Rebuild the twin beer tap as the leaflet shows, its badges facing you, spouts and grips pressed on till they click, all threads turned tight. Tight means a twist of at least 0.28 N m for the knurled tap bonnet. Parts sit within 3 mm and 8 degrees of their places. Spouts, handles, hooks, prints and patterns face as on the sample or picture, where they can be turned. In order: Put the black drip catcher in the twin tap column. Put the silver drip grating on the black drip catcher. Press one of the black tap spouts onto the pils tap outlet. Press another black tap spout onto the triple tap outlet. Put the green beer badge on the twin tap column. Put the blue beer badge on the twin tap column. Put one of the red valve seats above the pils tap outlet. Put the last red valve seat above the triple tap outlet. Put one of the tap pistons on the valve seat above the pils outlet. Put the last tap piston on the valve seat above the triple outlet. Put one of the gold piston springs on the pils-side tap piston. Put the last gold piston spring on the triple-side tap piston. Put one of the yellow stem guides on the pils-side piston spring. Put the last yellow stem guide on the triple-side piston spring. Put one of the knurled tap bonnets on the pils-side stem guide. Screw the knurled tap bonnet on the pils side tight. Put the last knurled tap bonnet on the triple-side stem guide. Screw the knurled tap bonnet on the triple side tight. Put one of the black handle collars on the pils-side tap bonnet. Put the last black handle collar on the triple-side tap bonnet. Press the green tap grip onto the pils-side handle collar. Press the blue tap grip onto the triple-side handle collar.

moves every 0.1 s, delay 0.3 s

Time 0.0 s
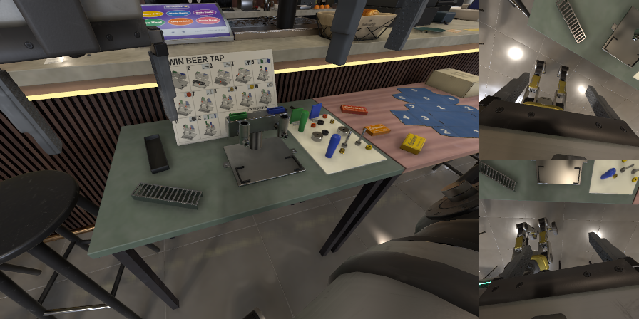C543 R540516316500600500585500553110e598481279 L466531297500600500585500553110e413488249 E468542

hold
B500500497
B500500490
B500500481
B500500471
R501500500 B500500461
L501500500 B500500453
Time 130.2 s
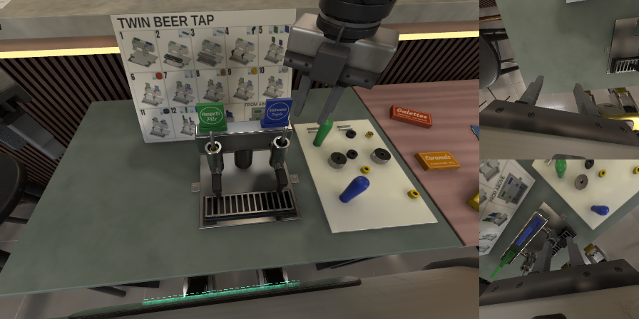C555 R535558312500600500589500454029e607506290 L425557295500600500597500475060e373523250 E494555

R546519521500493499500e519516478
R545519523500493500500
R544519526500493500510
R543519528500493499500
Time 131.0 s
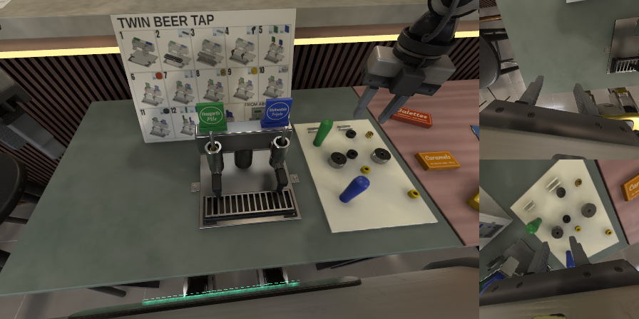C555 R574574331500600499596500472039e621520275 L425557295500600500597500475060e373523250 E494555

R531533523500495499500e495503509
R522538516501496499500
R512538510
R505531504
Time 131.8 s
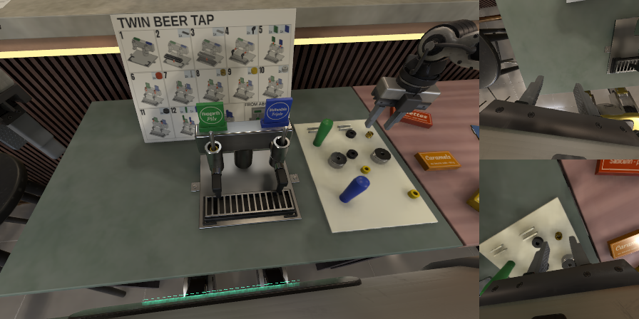C555 R596599346500600500599500483039e619525280 L425557295500600500597500475060e373523250 E494555

hold
hold
R500504500
R500509499
R500512499
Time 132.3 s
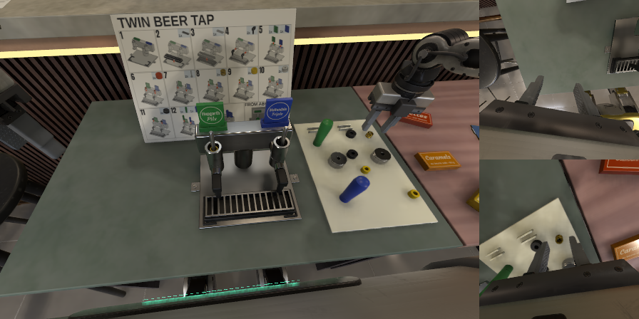C555 R596600346500600500598500483039e618526280 L425557295500600500597500475060e373523250 E494555

R500511500
hold
R500502500
hold
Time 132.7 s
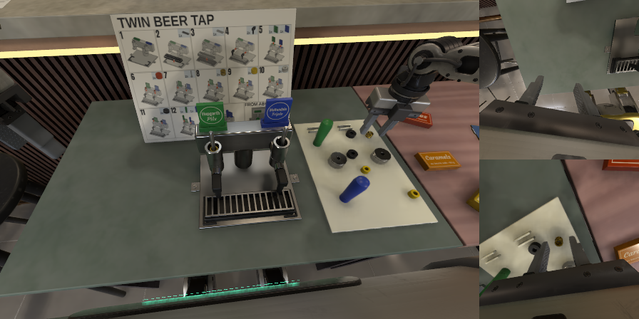C555 R596604346500600500598500483039e618527281 L425557295500600500597500475060e373523250 E494555

R500500500500499500474
hold
hold
hold
R499497500
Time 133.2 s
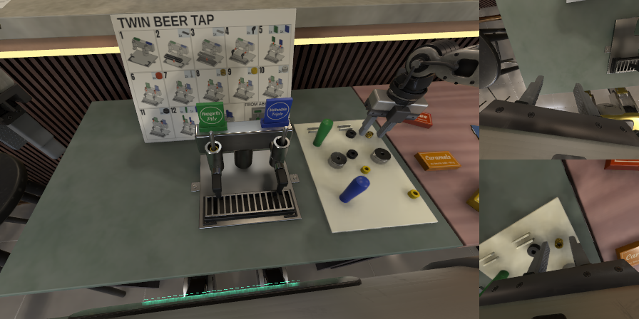C555 R596605346500600500599500483015e618527281 L425557295500600500597500475060e373523250 E494555

R499491500
R495483498
R488474494
R477469488
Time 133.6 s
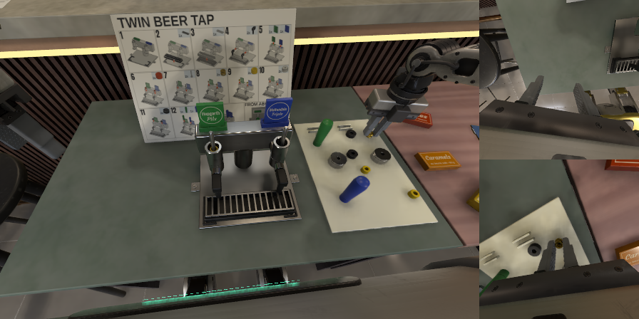C555 R596603346500600500599500484015e618527280 L425557295500600500597500475060e373523250 E494555

R466471483
R460474481
R458475480
R458475479e496489505
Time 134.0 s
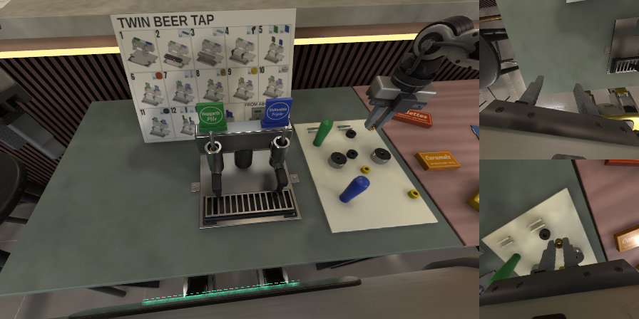C555 R586592341500600501599500484015e620524278 L425557295500600500597500475060e373523250 E494555

R458475479e493487509
R458475480
R458475480
R458475480
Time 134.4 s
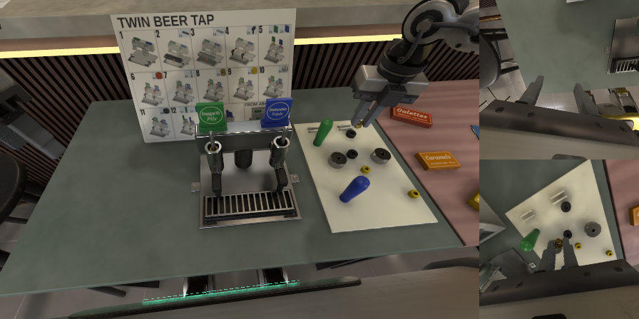C555 R569581333501600501599500483015e618520280 L425557296500600500597500475060e373523250 E494555

R458475480
R458475479e481483518
R458475479e478479518
R458475480e475478518
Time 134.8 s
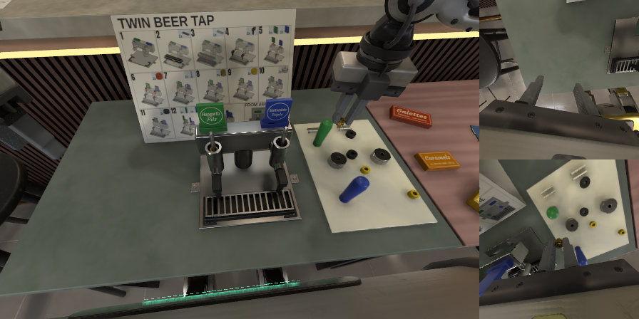C555 R551570324501600501599499483015e612515287 L425558295500600500597500475060e373523250 E494555

R458475480
R460477481
R463479482
R472488486
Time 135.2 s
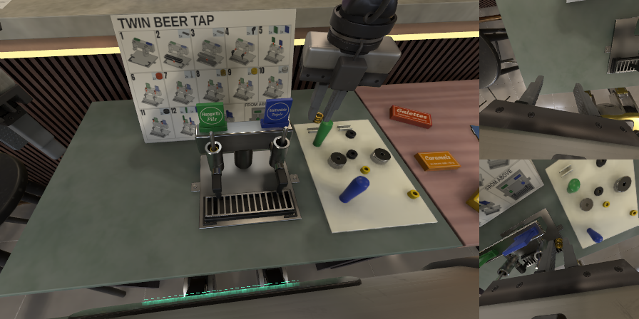C555 R533559315501600501599499483015e601505295 L425557295500600500597500475060e373523250 E494555

R485501493
R494507498
R499505500
R500502500
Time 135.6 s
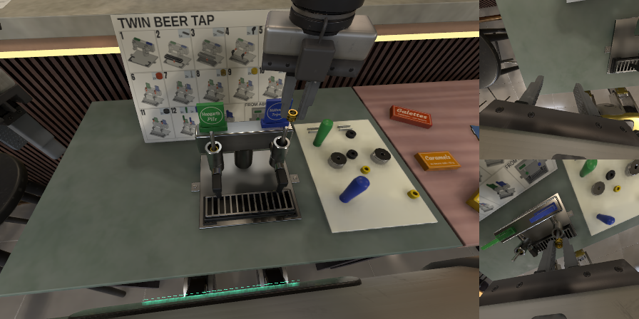C555 R521554310501600500599499483015e592501300 L425557296500600500597500475060e373523250 E494555

hold
hold
hold
hold
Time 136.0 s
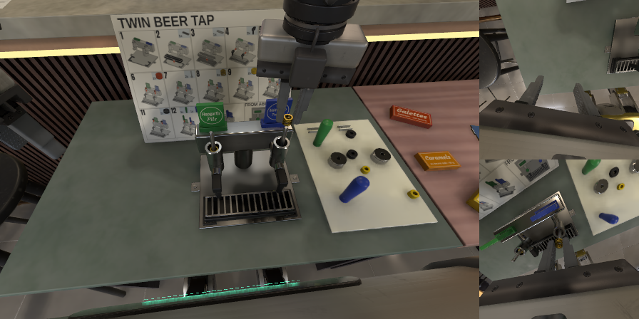C555 R520556309500600500599500483015e592501300 L425557295500600500597500475060e373523250 E494555

hold
R500503500
R501507500
R501510500
R500511499
R500515500e500503501
R500520500
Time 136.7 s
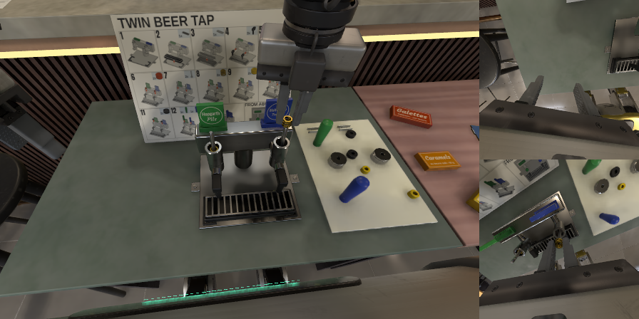C555 R521558309500600500599500483015e592502300 L425557295500600500597500475060e373523250 E494555

R500521500
R500518500
R500512500
R500508500
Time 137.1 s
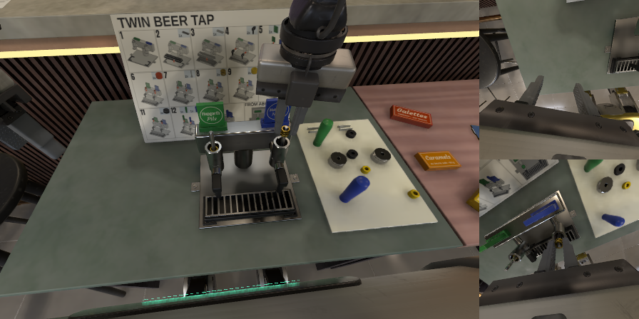C555 R521565309500600500599500483015e592505301 L425557295500600500597500475060e373523250 E494555

R500504500
hold
hold
R500500500500500500514
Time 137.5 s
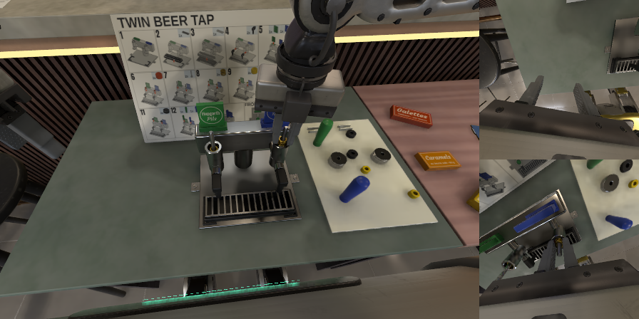C555 R521570309500600500599500484015e592507302 L425557295500600500597500475060e373523250 E494555

hold
hold
hold
R500499500
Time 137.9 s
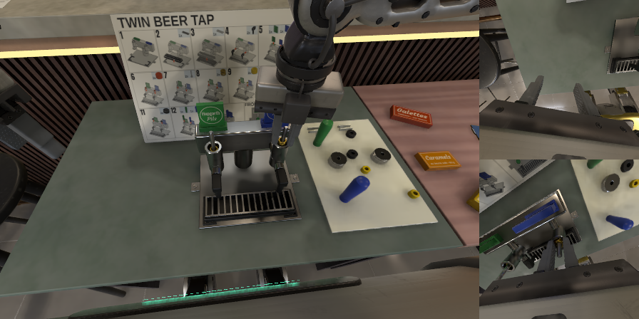C555 R521570309500600500599500484029e592507302 L425557295500600500597500475060e373523250 E494555

R500494500
R500485500
R501472500
R505464501
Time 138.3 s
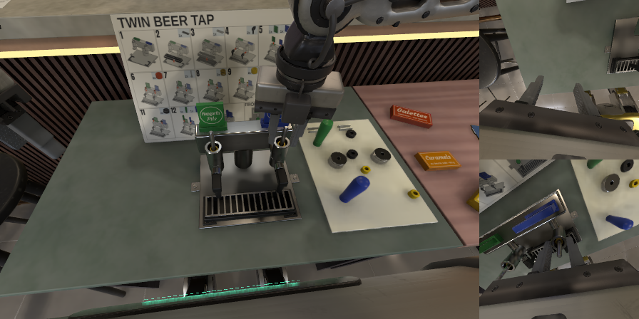C555 R521569309500600500599500484029e592506302 L425557295500600500597500475060e373523250 E494555

R520475502e519492485
R537494504e533504478
R547512505e541517474
R549522505499500500514e540523472
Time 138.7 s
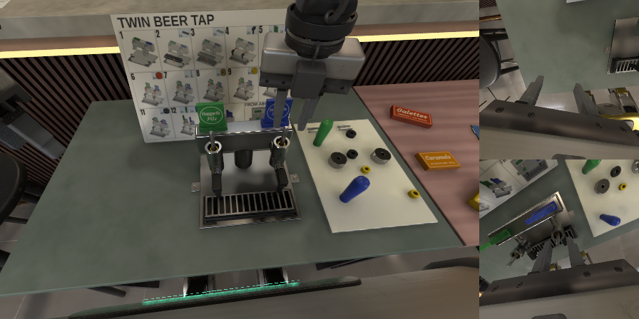C555 R524557310500600501599500484029e596502298 L425557296500600500597500475060e373523250 E494555

R549526505e537524469
R549527505
R549527505
R549526505
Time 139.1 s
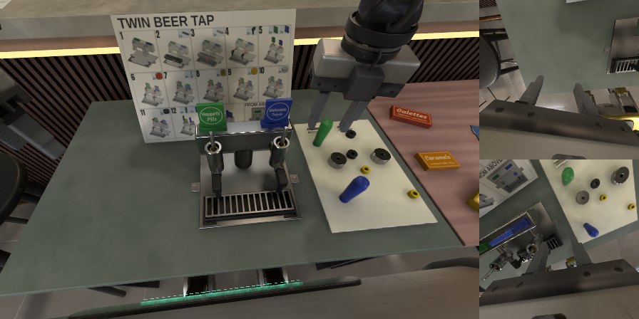C555 R545565312499600500599501483043e612511286 L425558296500600500597500475060e373523250 E494555

R549526505
R548526505
R545530505
R538535504
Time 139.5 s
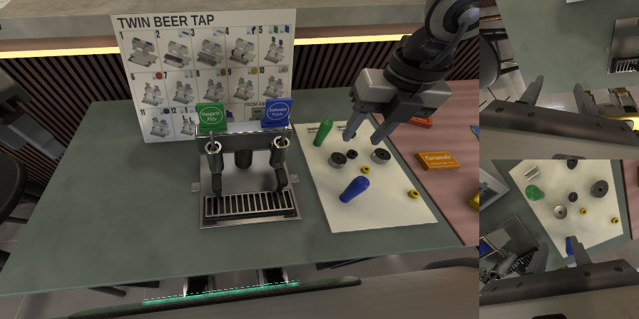C555 R566576314499600499599500483043e623521270 L425557295500600500597500475060e373523250 E494555

R524540502
R510541501
R502532501
R500520500
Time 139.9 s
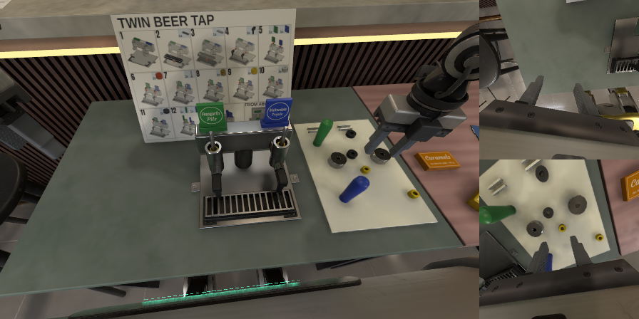C555 R581591315500600499599500484043e627526261 L425557296500600500597500475060e373523250 E494555

R499509500
hold
hold
R500500500
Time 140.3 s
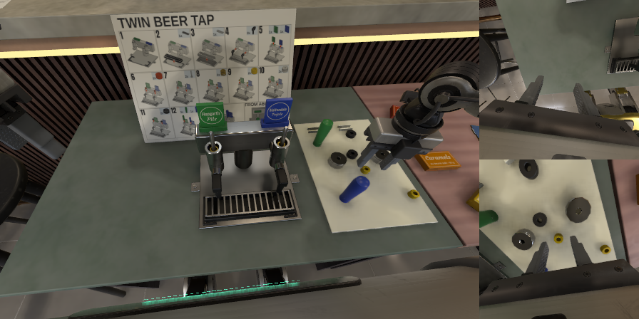C555 R582601315500600499599500484043e627528262 L425557295500600500597500475060e373523250 E494555

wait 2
R500504500
R500509500
R500511500
R500509500
R500506500
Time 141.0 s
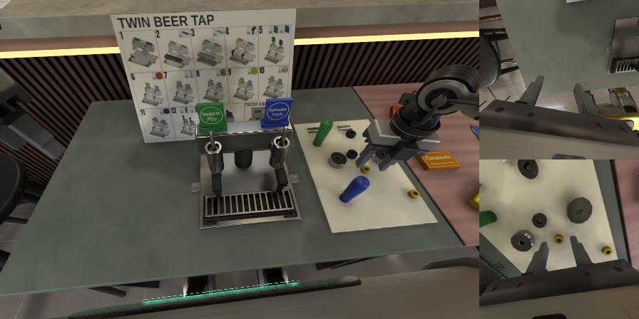C555 R582602315500600500599500483043e627528263 L425557295500600500597500475060e373523250 E494555

hold
hold
R500499500501500500474
hold
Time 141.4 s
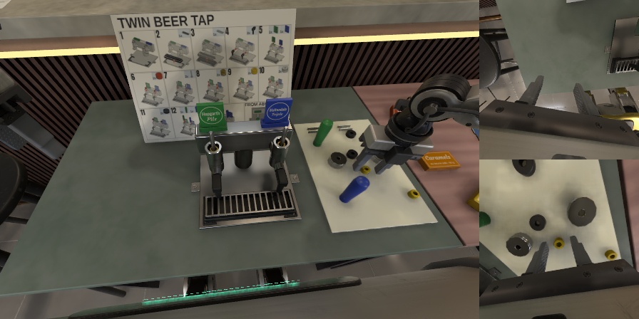C555 R582605315500600500599500483043e626528263 L425557295500600500597500475060e373523250 E494555

hold
R500500500500500500497
hold
hold
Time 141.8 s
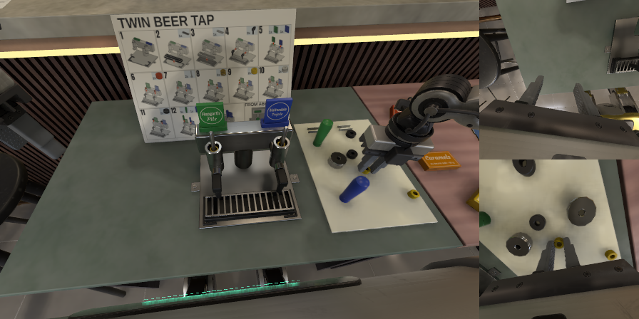C555 R582605315500600500599500483018e626528263 L425557295500600500597500475060e373523250 E494555

R500499500
R500494500
R499487500
R495475498
R489464496
R478461491e499491504 Le501500500
R467465486e496489511
